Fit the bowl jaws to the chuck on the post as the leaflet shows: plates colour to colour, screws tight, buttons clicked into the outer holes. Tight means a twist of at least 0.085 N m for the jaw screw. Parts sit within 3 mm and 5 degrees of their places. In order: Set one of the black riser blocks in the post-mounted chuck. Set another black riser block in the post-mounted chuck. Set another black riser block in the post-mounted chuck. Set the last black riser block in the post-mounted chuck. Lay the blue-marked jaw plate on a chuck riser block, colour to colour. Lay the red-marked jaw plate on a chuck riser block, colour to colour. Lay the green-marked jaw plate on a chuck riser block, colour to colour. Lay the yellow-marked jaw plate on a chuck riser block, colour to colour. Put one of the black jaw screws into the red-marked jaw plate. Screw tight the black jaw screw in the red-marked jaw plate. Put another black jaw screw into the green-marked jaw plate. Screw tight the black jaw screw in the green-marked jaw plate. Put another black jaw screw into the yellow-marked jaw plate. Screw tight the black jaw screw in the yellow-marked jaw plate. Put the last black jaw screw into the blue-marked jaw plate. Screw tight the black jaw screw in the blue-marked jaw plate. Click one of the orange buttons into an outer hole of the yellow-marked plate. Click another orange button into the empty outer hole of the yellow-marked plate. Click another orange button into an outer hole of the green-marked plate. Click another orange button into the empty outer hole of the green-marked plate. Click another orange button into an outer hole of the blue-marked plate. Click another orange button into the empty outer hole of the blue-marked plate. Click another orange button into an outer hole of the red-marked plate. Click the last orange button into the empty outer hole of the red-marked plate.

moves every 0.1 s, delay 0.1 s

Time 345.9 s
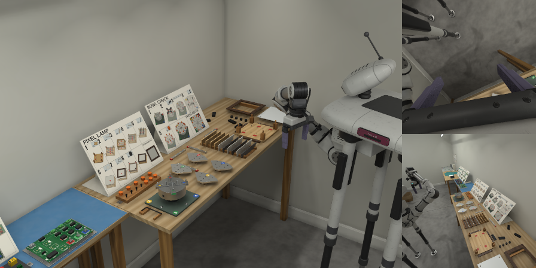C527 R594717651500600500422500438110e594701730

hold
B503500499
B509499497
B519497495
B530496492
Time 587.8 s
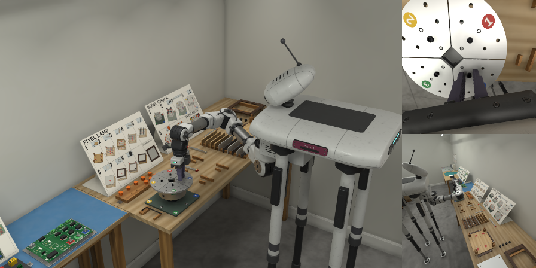C527 R472776679500600499513501599017e525733750

R500500500500437501500e501498500
R500500499500437501500e500500500
R500500500500437501500e501496499
R500500500500437500500
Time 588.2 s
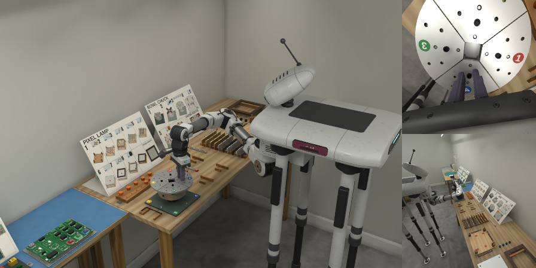C527 R472776679500600499431500572017e526733750

R500500501500437500500e500500500
R500500500500437500500e499502500
R500500500500437501500e502496500
R500500499500437501500e499502500
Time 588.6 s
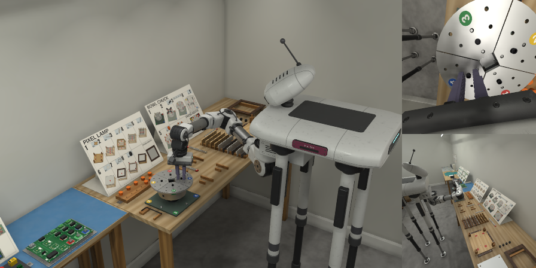C527 R472776679500600499400500491017e525733750

R500500500500437501500e502496500
R500500500500437500500e499502500
R500500501500437500500e501496499
R500500500500441500483
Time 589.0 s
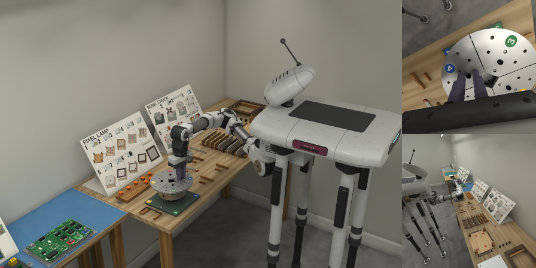C527 R472776679500600499445499417017e526733750

R500500500500461500500
R500500499500484500500
hold
hold
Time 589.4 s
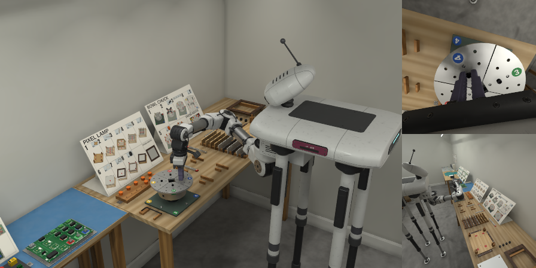C527 R472776679500600499488499401009e525735750

hold
R500500499500504500500
R500500499500525500500e504488499
R500500499500548500500
R500500499500561500500
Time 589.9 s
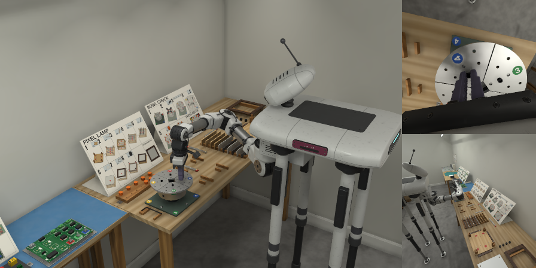C527 R472776679500600500466500406009e526730749

R500500499500563500500
R500500499500564500500e508480497
R500500499500564500500e504489498
R500500499499563500500e500501500
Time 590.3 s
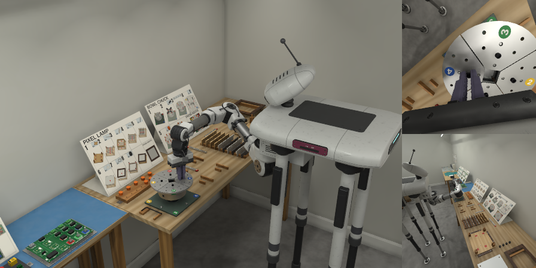C527 R472776679500600500405500468009e529723748

R499499499499563500500e501499500
R499499499499563499500e500500500
R499499499500564500500e501496499
R499499499500564500500e499501500
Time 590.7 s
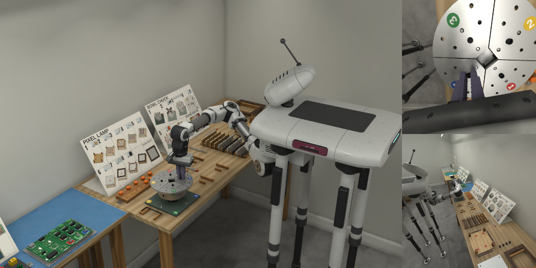C527 R472776679500600499415500553009e529723748

R499499499500563500500e499501500
R499499499499563500500e499503501
R499499499499563500500e501498500
R499499499500563500500e500499500
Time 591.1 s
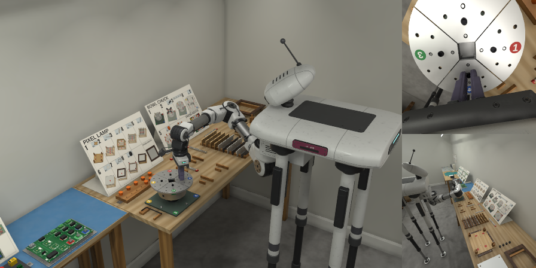C527 R472776679500600499489501599009e529723748

R499499499500563500500e499502500
R499499500500564500500e500500500
R499499500499564500500e500503501
R499499500499563500500e501497499
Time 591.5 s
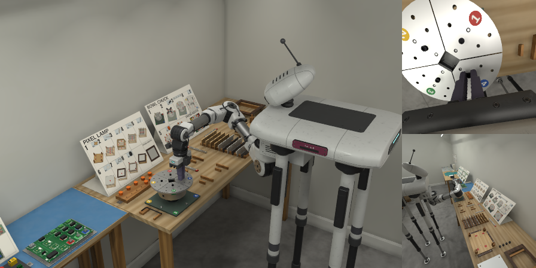C527 R472776679500600500571500570009e529723748

R499499500500563499500e499501500
R499499500500563500500e501495498
R499499500500559500510
R499499500500538500508
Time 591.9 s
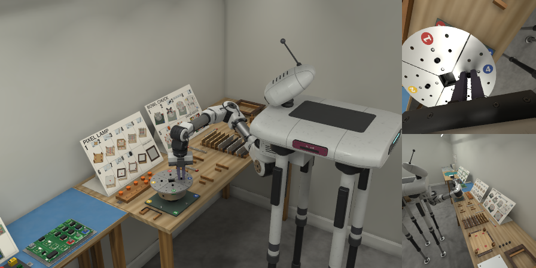C527 R472776679500600499599500489009e530720748

R499499500500516500500
hold
hold
hold
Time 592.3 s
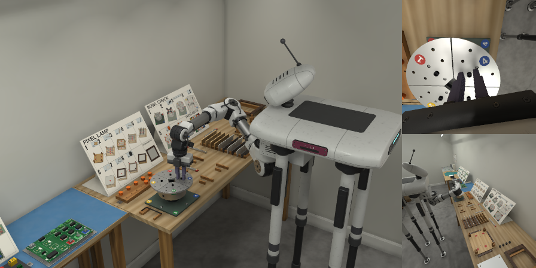C527 R472776679500600499594500466017e531718747

hold
hold
R501500500500475500500
R501500500500450500500e492523506
R500501499500438500500
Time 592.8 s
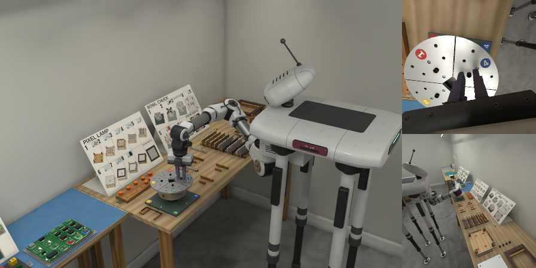C527 R472776679500600499600500499017e530723748

R499501500500437500500
R500500500500437501500e490526503
R500500500500437501500e493521503
R500501500500437501500e498507501
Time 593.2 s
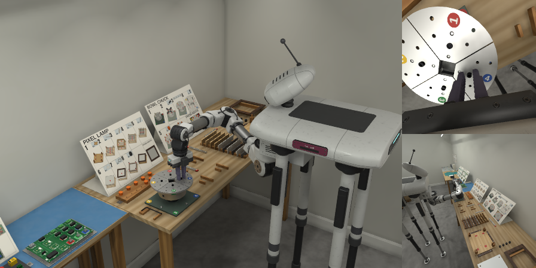C527 R472776679500600499563501577017e526733750

R500500499500437500500
R500499500500437500500e499499499
R500500500500437500500
R500500501500437501500e502494499
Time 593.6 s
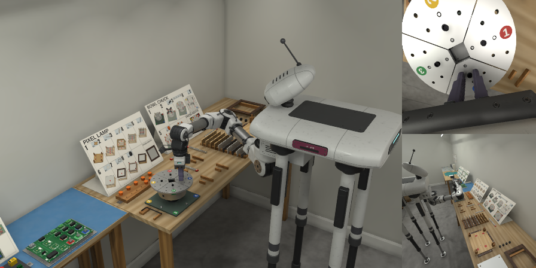C527 R472776679500600499479501598017e525734750

R500500499500437501500
R500500500500437501500e503494500
R500501499500437500500
R500500501500437500500e502496500
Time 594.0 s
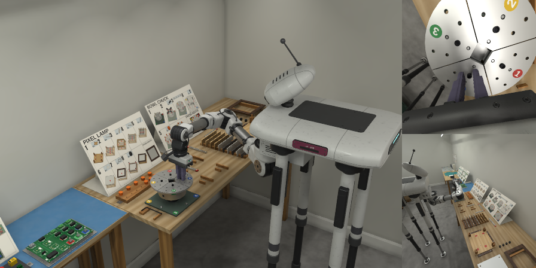C527 R472776679500600500411500545017e525733750

R500500500500437500500
R500499501500437501500e501498500
R500500499499437500500e500502501
R500500500500437500500e502495500
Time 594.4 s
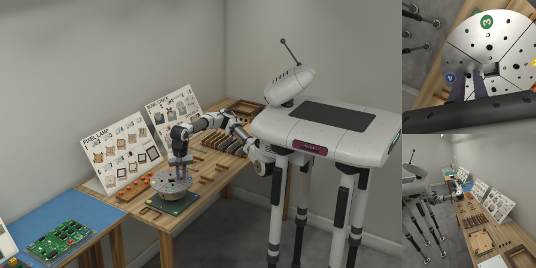C527 R472776679500600499409500458017e526733750

R500500500500437500500e500500500
R500500500500437501500e501498500
R500500500500441501483e500501500
R500500500500462500500
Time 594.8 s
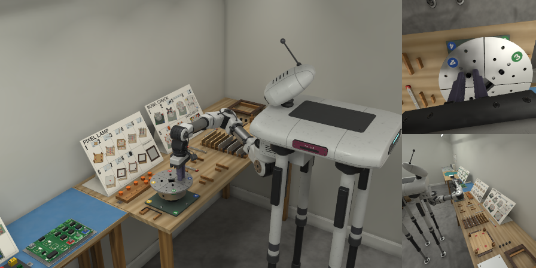C527 R472776679500600499474499403017e526733750

R500500500500484500500
R500500500500497500500
R500500500
hold
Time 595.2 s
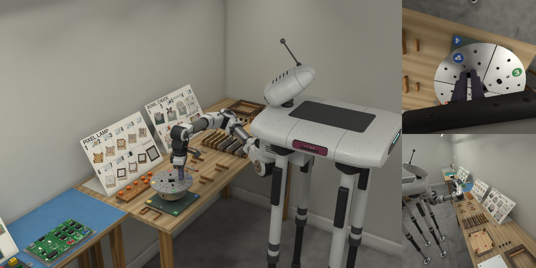C527 R472776679500600499488499401009e525734750

R500500499500504500500
R500500499500525500500
R500500500500548500500
R500500500500561500500e510474497
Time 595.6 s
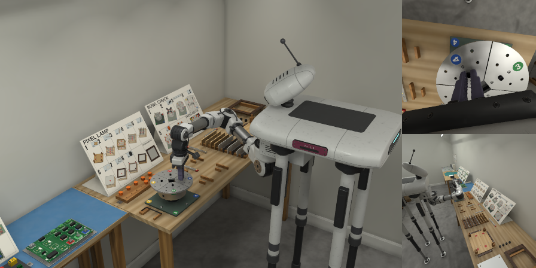C527 R472776679500600500456499410008e527730749

R500499500500563500500
R500499499500563499500e505485497
R500499499499563499500e502493498
R500499499499563500500e499502500
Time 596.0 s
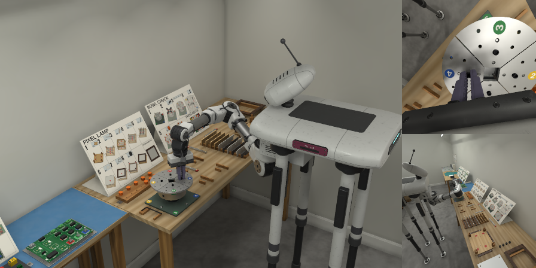C527 R472776679500600499402500479008e529723748

R499499499500563500500e501497500
R499499499500563500500e499501500
R499499499500563500500e500500500
R499499499500563500500e499503501
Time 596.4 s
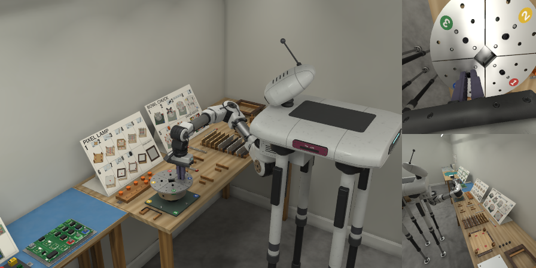C527 R472776679500600500416500554008e529723748

R499499499500563500500e501496499
R499499499500563500500e501498500
R499499499500563500500e500502501
R499499500499563500500e500501500
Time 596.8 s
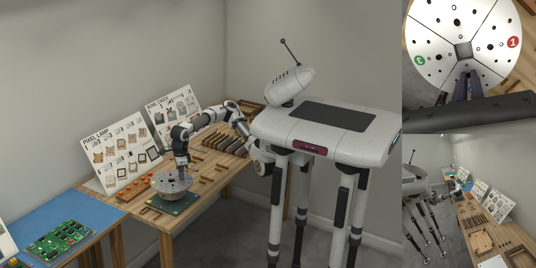C527 R472776679500600500501500600008e529723748

R499499499499563500500e499503501
R499499500500563500500e501497500
R499499500500563500500e500500500
R499499500500563500500e501497499
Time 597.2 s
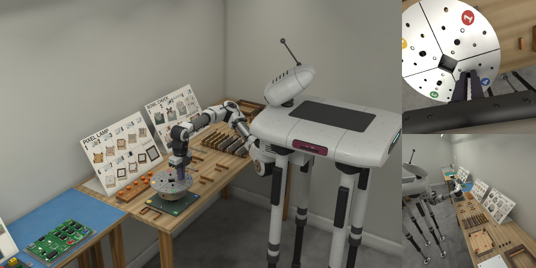C527 R472776679500600499578501562008e530722748

R499499500500563500500e499502500
R499499500500563500500
R499499500500559499510e505485496
R499499500500539500509
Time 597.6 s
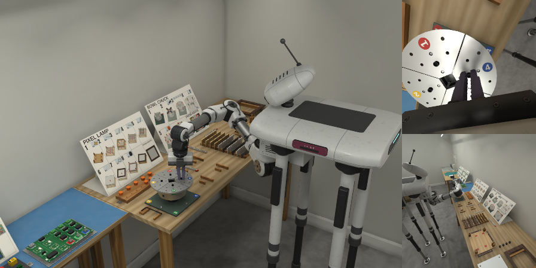C527 R472776679500600500598500480008e531719747

hold
hold
hold
hold
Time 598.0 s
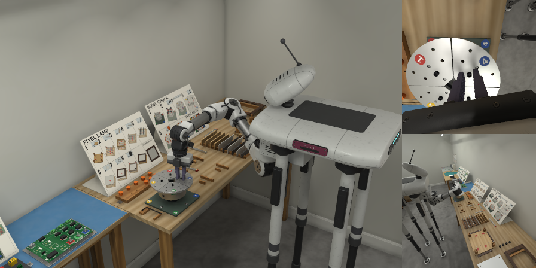C527 R472776679499600500594500466017e531718747

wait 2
R501500500500475500500
R501500500500451500500
R500500500500438500500e490528507
R500500500500437500500
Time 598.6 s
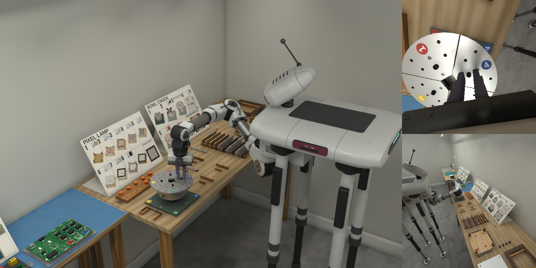C527 R472776679500600499600500510017e529725749

R500500499500437500500
R500500499500437500500
R500500500500437501500e496511501
R500501500500437501500
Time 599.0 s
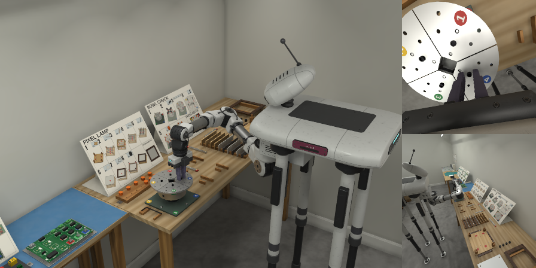C527 R472776679500600499554501584017e526733750

R500500500500437501500e500500500
R500500500500437500500e500500500
R500500501500437501500e503495500
R500500500500437501500e500501500
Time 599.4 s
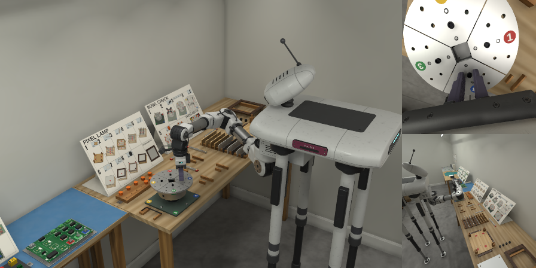C527 R472776679500600499468501595017e526733750

R500500500500437501500e501495499
R500500499500437500500
R500500500500437500500e500497499
R500500500500437500500e500500500
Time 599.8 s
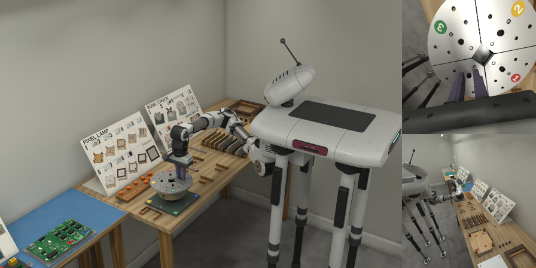C527 R472776678500600499406500535017e525733750

R500500501500437501500e500501500
R500500500500437501500e499503500
R500500500500437501500e500498499
R500500500500437500500e500497499
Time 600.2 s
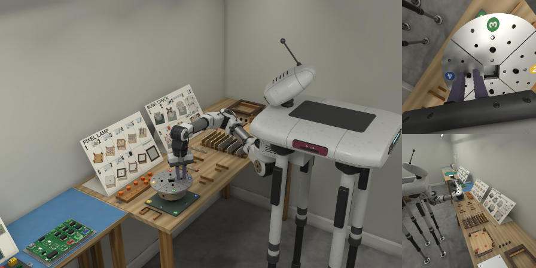C527 R472776679499600499414499448017e526733750

R500500500500437500500e500499500
R500500500500441500483e501498500
R500500500500462500500
R500500500500485500500
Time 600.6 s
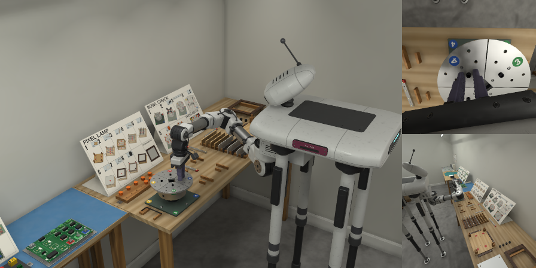C527 R472776679500600499482499402017e526733750

R500500500500497500500
hold
hold
R500500499500504500500
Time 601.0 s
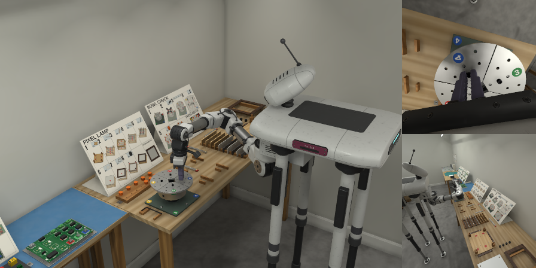C527 R472776679500600500488500401009e526733750

R500500499500525500500
R500500499500548500500
R500500500500561500500
R500500500500563500500
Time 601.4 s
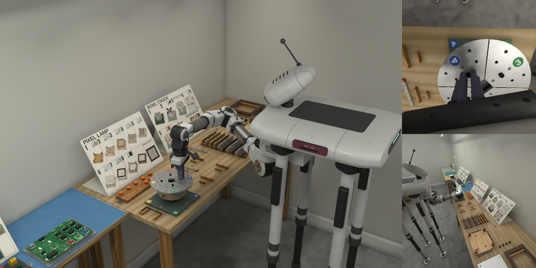C527 R472776679500600500446500416009e528727749

R500500499500563500500e505487498
R500499499500563500500e502494499
R500499499499563500500e500500500
R500499499499563500500e501498500
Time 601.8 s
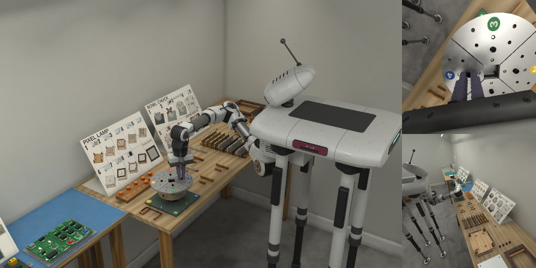C527 R472776679500600500401500490009e529723748

R499499499499563500500e500500500
R499499499500563499500e499501500
R499499499499563499500e499500499
R499499499499563500500e500500500
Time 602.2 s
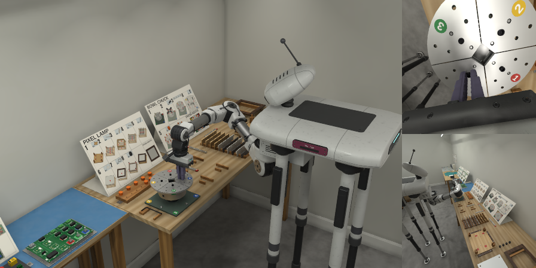C527 R472776679500600500430500571009e529723748

R499499499500563500500e501497500
R499499499500563500500e499502500
R499499499500563500500e500500500
R499499499500563500500e499503501
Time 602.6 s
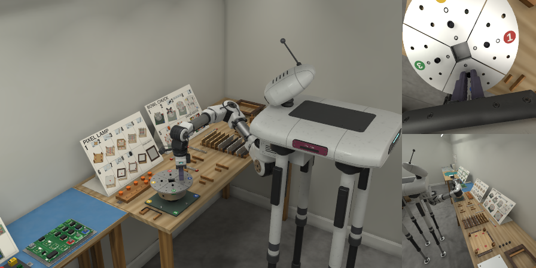C527 R472776679500600499512501599009e529723748

R499499500500563500500e501497499
R499499500500563500500e500500500
R499499500500563500500e500500500
R499499500500563500500e499501500
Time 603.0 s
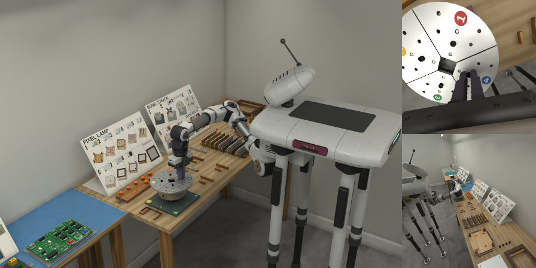C527 R472776679500600499585500553009e530723748

R499499500500563500500
R499499500500559500510
R499499500500539500509
hold
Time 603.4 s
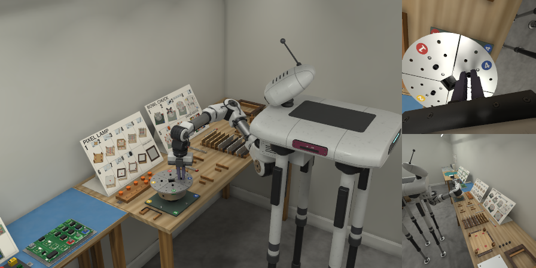C527 R472776679500600500598500480009e531718747

R500499500
hold
R500500500500500500500
hold
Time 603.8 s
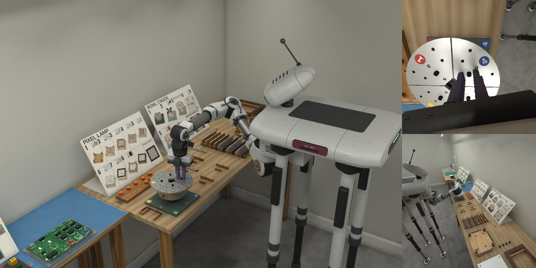C527 R472776679500600500594500466018e532716746

hold
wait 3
R500500500500475500500e495514504
R501500500500450500500
R500500500500438500500
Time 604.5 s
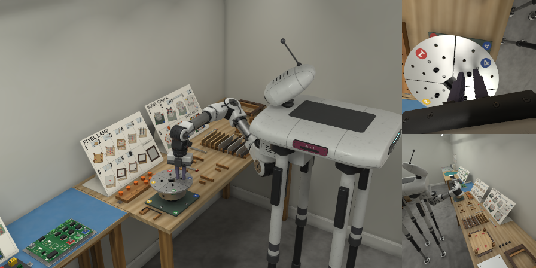C527 R472776679500600499600500499018e530721748

R500500500500437500500e489527505
R500500499500437500500
R500501500500437500500
R500501501500437501500e497510501
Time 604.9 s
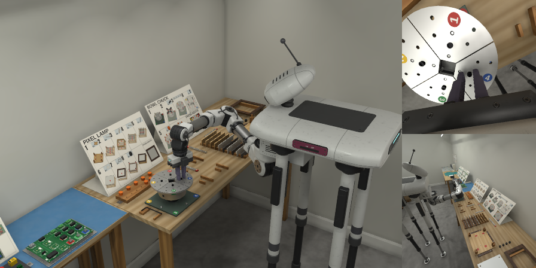C527 R472776679500600499563501577018e526732749

R501500500500437501500
R501500500500437501500e499503500
R500500499500437501500e499500499
R499500500500437501500e500497499
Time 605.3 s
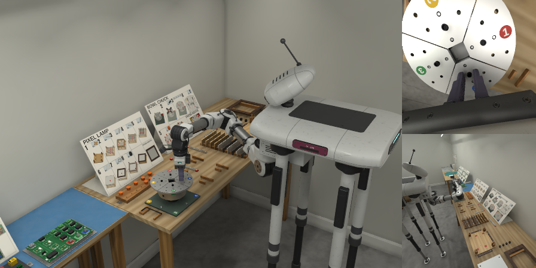C527 R472776679500600499479501598018e526733750

R500500500500437500500e500499500
R500500500500437500500e500499500
R500500500500437501500e500499499
R500500500500437501500e501499500
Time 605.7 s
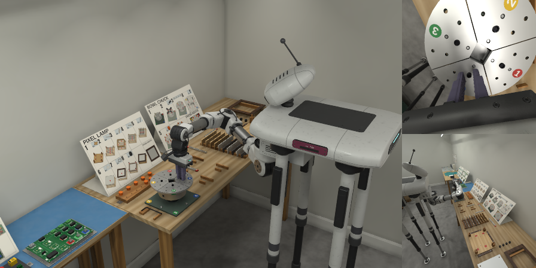C527 R472776679500600499411500545018e526733750

R500500500500437500500e501500501
R500500500500437500500e498504500
R500500500500437500500e500500500
R500500500500437501500e499503500
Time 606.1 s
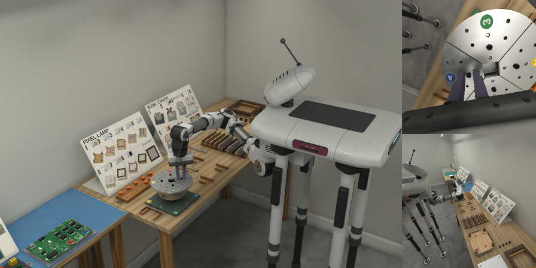C527 R472776679500600499409500458018e525733750

R500500500500437501500e501498500
R500500500500437500500e499501500
R500500500500441500483e501495499
R500500500500462500500
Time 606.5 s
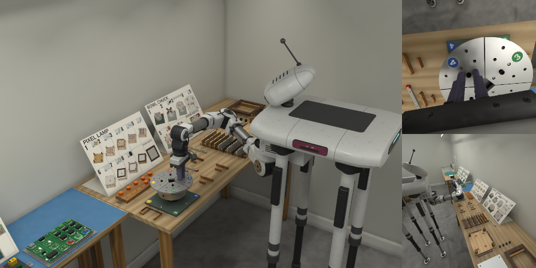C527 R472776679500600499465499406018e526733750

R500500500500485500500e502495500
R500500500500497500500
hold
hold
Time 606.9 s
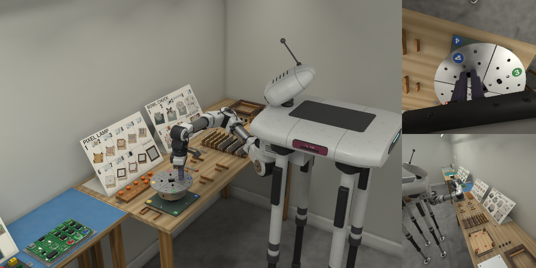C527 R472776679500600500488500401009e526732750

R500500499500504500500
R500500499500525500500
R500500499500548500500
R500500500499561500500
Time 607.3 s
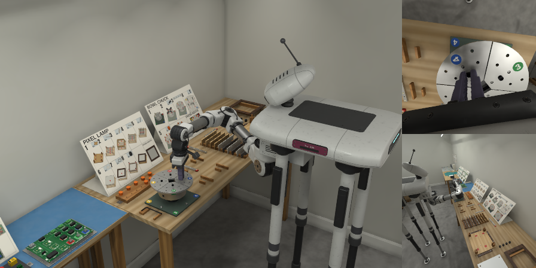C527 R472776679500600500456500410009e527728749

R500500500499563500500
R500500500500563500500e504490498
R499500499500563500500e499500499
R499499499500563499500e499501500
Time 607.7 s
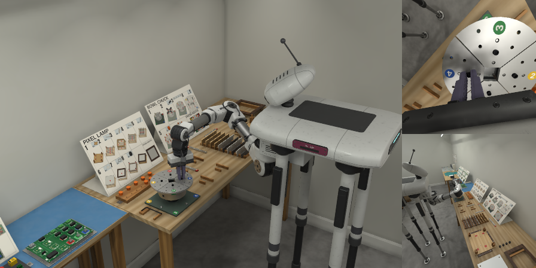C527 R472776679500600500402500478009e529723748

R499499499500563500500e500500500
R499499499500563500500e501497500
R499499499500563500500e499502501
R499499499499563500500e502497500
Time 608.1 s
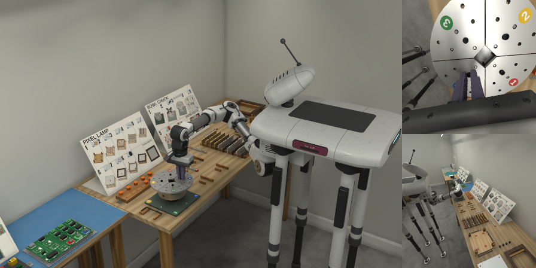C527 R472776679500600500422500563009e529723748

R499499499500563500500e500500500
R499499500500563500500e501498500
R499499499500563500500e499502501
R499499499500563500500e500502501
